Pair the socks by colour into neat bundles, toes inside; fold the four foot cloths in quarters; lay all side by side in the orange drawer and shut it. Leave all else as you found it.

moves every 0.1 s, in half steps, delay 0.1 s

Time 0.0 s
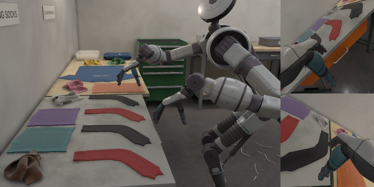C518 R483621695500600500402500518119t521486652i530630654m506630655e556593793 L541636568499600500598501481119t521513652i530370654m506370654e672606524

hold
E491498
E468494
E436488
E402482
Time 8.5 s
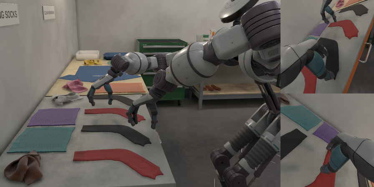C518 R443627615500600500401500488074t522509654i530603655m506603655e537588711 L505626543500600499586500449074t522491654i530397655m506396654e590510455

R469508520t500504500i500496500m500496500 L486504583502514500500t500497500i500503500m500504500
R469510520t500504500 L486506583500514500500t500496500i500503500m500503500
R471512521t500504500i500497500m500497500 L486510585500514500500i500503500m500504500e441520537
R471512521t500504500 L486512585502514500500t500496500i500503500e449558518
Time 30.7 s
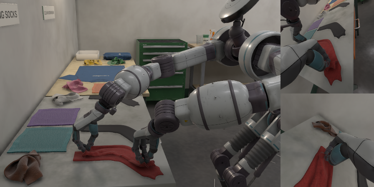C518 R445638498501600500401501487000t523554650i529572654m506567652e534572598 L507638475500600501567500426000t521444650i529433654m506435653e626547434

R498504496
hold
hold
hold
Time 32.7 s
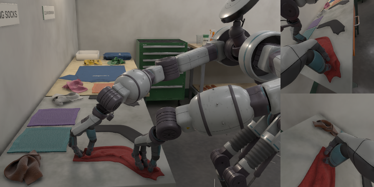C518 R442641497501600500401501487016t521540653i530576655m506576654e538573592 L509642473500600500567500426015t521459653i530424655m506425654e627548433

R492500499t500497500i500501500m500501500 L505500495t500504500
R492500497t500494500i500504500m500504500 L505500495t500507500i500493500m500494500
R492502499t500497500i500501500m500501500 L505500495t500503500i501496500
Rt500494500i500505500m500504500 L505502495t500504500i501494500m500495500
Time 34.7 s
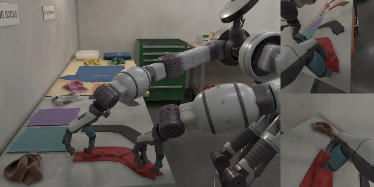C518 R439636496500600500401500487050t521523653i530593655m506593654e540568588 L511637470500600500567500426050t521477653i530408655m506406655e631547433

R500458500 L500458500i500499500
R500472502 L500474500
L500492500
R498502500
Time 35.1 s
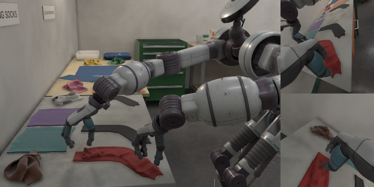C518 R440630497500600500401500487050t521523653i530593655m506593654e538566590 L511631470500600500567500426050t521477653i530407655m506407654e632546433

hold
hold
R507488523e463492558
R515476546e437488603
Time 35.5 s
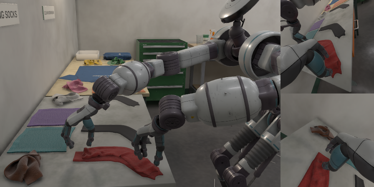C518 R440629497500600500401500487050t521523653i530593655m506593654e536565594 L511631470500600500567500426050t521477653i530407655m506407654e632546433

R515472560e440486612
R516474568e449488605
R512480580e456490614
R503484589e462492612
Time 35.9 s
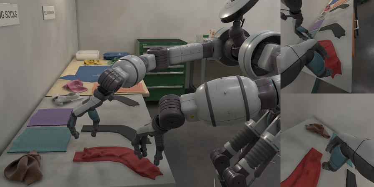C518 R443624512499600500401499487050t521523653i530593655m506593654e524562619 L511631470500600500567500426050t521477653i530407655m506407654e632545433

R497492594e471498605
R492498596500502498500e478502598
R490498596e484498597
R492500598e486498595
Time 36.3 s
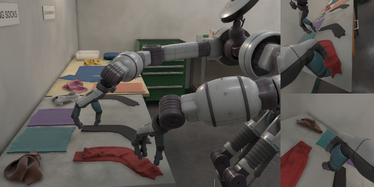C518 R442623532499600500401499488050t521523653i530593655m506593654e519562641 L511631470500600500567500426050t521477653i530407655m506407654e632545433

R490496598e492496596
R490498598e497496594
R490498600500502498500t500501500i500499500m500499500
R490500600
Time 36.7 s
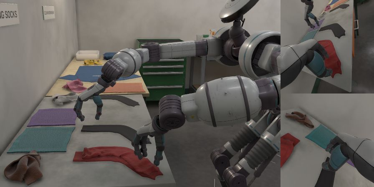C518 R440623553499600500401499489050t521523653i530593655m506593654e518562661 L511631470500600500567500426050t521477653i530407655m506407654e632546433

R490500600e508498588
R490498600500502498500e510496584
R488498601e514496584
R488500601e516498581
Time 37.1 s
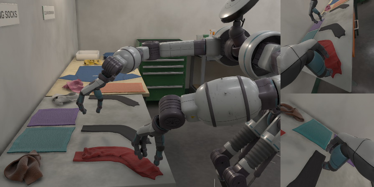C518 R438622575500600500401500490048t521524653i530592655m506592654e520562680 L511631470500600500567500426050t521477653i530407655m506407654e632546433

R488500601500502500500i500499500e519496579
R490500600t500501500m500499500e521496577
R490500600500502498500t500500501e523498573
R488498601e526500570
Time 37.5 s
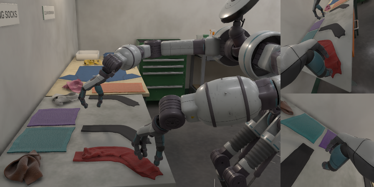C518 R435622597500600500400500491047t521524653i530591655m506592654e525561697 L511631470500600500567500426050t521477653i530407655m506407654e632546433

R488500601500502500500e528500568
R488502601500502500500t500501500e528496566
R488500599t500502499i500499500m500499500e529494562
R486498597500502500500e529494558
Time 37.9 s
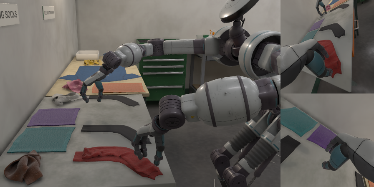C518 R433623619500600500400500492046t521525654i530591655m506591654e531560712 L511631470500600500567500426050t521477653i530407655m506407654e632546433

R486498597500502500500
R488502597
R486502597500502500500
R484504599t500501500i500498500e529496544
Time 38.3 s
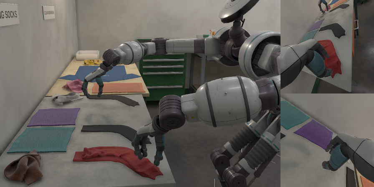C518 R430622640500600500400500493044t521526653i530590655m506591654e538561724 L511631470500600500567500426050t521477653i530407655m506407654e632546433

R484506597t500499500i500499500e529494542
R482504597500502500500t500501500i500499500e528494538
R482506597t500505500i500497500m500498500
R482506597500502500500t500501500i500499500
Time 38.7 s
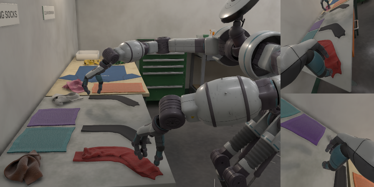C518 R426623661500600500400500494042t521527653i530588655m506590654e544560732 L511631470500600500567500426050t521477653i530407655m506407654e632546433

R482508599t500502500i500498500m500499500
R480508596t500499500i500501500e521496525
R480506596500502500500m500499500
R480506596
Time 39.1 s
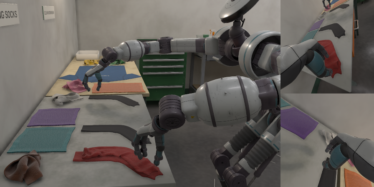C518 R422625682500600500400500495040t521528653i530588655m506589654e549560738 L511631470500600500567500426050t521477653i530407655m506407654e632546433

R481510594
R486506567
R494502530
R500500504
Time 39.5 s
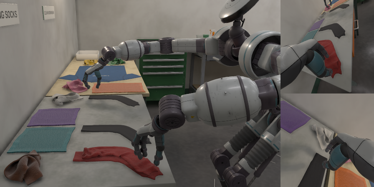C518 R419626696501600499400501496040t521528653i530588655m506588654e552561740 L511631470500600500567500426050t521477653i530407655m506407654e632546433

hold
hold
hold
R500502500500502500500
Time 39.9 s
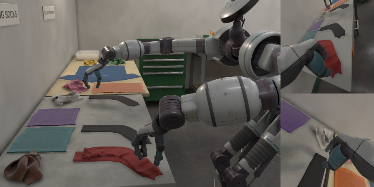C518 R419626696500600500400500496040t521528653i530588655m506588654e552561740 L511631470500600500567500426050t521477653i530407655m506407654e632546433

hold
R502502498
hold
hold
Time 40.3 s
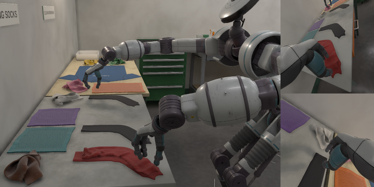C518 R420626695500600500400500496040t521528653i530588655m506588654e552561740 L511631470500600500567500426050t521477653i530407655m506407654e632546433

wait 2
L500500498
L502498496
L503496492
L505496491498500500500
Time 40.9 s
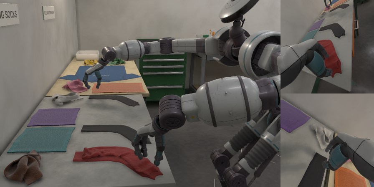C518 R419626695500600500400500496040t521528653i530588655m506588654e552561740 L511630469500600500567500426050t521477653i530407655m506407654e633546433

L506494487
L506494485498498500500
L508494483
L510494481498498500500
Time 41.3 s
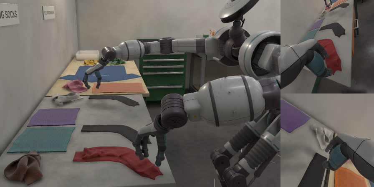C518 R419626695500600500400500496040t521528653i530588655m506588654e552561740 L512629466500600499568499427050t521477653i530407655m506407654e635546432

Re500500500 L511492479496496500500e514492498
L511490477e516490500
L511488475498496500500e520498498
L515490474498496500500e520502500
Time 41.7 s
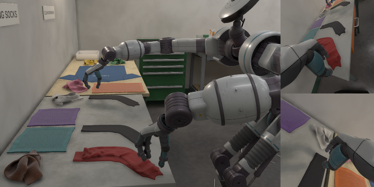C518 R420626695500600500400500496040t521528653i530588655m506588654e552561740 L515627461500600497570498428050t521477653i530407655m506407654e639545432

L517492474496496500500e520500500
L515490474e522498501
L517490474498496500500e520502500
L518492472498496500500e522504501
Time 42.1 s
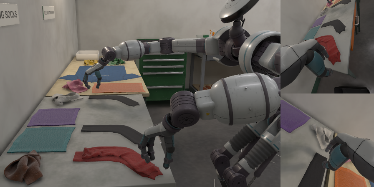C518 R420626695500600500400500496040t521528653i530588655m506588654e552561740 L518625455500600495572496430050t521477653i530407655m506407654e644545432

L517494474498496500500e522506501
L519494474498496500500e522508501
L519494474498496500500e524510499
L519496476498496500500e522512499
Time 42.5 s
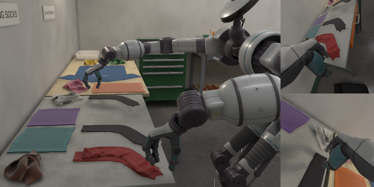C518 R419626695500600500400500496040t521528653i530588655m506588654e552561740 L522623449500600494574496433050t521477653i530407655m506407654e649547431

L519498478498496498500e522514501
L519500480500496498500e522516501
L516500482500496500500
L516502484500496500500
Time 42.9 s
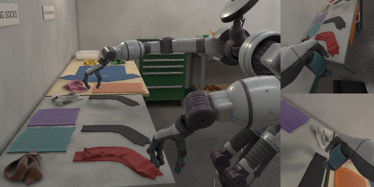C518 R419626695500600500400500496040t521528653i530588655m506588654e552561740 L526623445501600493576495435050t521477653i530407655m506407654e654550431

L516504488500496500500e518518500
L513506492e518518502
Re500494500 L511506493502498498500e514516502
Re496492500 L508506497e512534501
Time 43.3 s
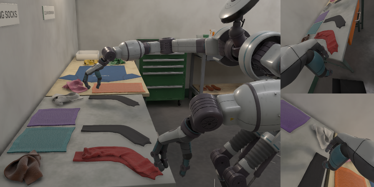C518 R420626695500600500400500496040t521528653i530588655m506588654e552561740 L529624443501600494577495437050t521477653i530407655m506407654e657554432

L506508499502498500500e512540503
L505512505504498500500e512546503
L503518510e505554505
L500518514504500498500e503550504
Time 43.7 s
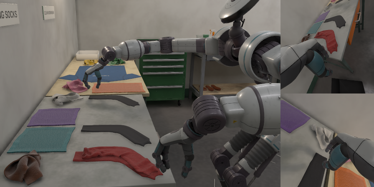C518 R420627696501600500400501496040t521528653i530588655m506588654e552561740 L531626443502600496578496438050t521477653i530407655m506407654e659560432

L494514515504502500500e493546505
L492514517e491542505
L490506517502502500500e494528503
L492510519502504500500e490528503
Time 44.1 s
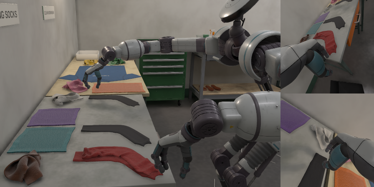C518 R420627695500600500400500496040t521528653i530588655m506588654e551560740 L529628446502600498577497437050t521477653i530407655m506407654e658569433

L488508519502504500500e487530505
L485506522502502500500e487528505
L483506524504502500500
L483506524502504500500
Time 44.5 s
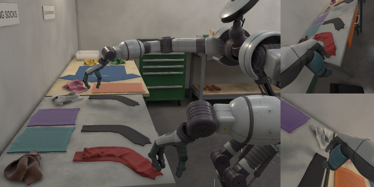C518 R420626695500600500400500496040t521528653i530588655m506588654e552560740 L526630451501600500576499435050t521477653i530407655m506407654e655575434

L483502524502506500500
L483502526502506500500e481518504
L481502526e479516504
L481500524500504500500e481514504
